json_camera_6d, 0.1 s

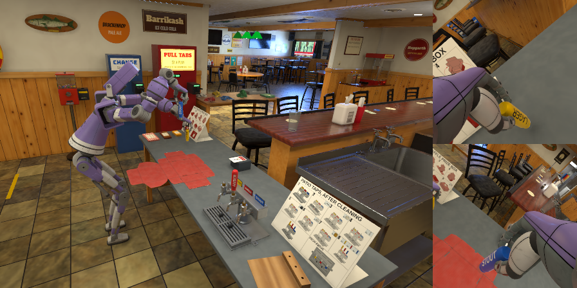R -236 -270 1650, -5 93 37, 81 -18 55, 22, tips 15 26 124, 24 63 125, 6 64 125, -10 43 55. L -262 -120 2245, -4 93 38, -93 10 -35, 22, tips 15 -27 124, 24 -65 125, 6 -65 125, -10 -41 57. Base. Camera 881, 4 -93 -38
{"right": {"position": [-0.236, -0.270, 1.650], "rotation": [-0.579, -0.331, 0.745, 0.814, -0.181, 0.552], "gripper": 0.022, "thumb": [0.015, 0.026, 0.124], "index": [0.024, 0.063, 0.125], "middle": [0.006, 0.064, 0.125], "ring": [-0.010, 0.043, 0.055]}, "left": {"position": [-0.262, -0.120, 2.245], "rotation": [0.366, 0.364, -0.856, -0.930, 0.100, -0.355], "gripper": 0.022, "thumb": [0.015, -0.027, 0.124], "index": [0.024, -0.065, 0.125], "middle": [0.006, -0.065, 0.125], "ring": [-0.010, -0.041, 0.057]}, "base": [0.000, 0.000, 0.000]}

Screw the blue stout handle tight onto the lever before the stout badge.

{"right": {"position": [-0.236, -0.270, 1.650], "rotation": [-0.579, -0.330, 0.745, 0.814, -0.181, 0.552], "gripper": 0.008, "thumb": [0.017, 0.047, 0.117], "index": [0.022, 0.053, 0.122], "middle": [0.006, 0.053, 0.121], "ring": [-0.010, 0.043, 0.055]}, "left": {"position": [-0.275, -0.136, 2.248], "rotation": [0.386, 0.362, -0.849, -0.922, 0.107, -0.373], "gripper": 0.007, "thumb": [0.017, -0.049, 0.117], "index": [0.022, -0.056, 0.122], "middle": [0.006, -0.054, 0.121], "ring": [-0.010, -0.041, 0.057]}, "base": [0.000, 0.000, 0.000]}
